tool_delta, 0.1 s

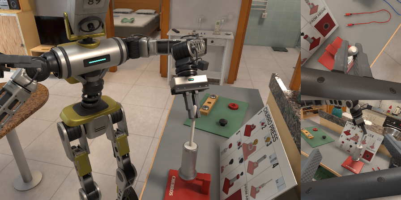R -335 224 619, 97 11 22, 25 -43 -87, 110. L 137 387 598, 15 78 -61, -97 0 -24, 11. Base. Camera 737, 0 49 87, 100 0 0

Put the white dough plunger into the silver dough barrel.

R500500500 L476500530500500500489 B500500500
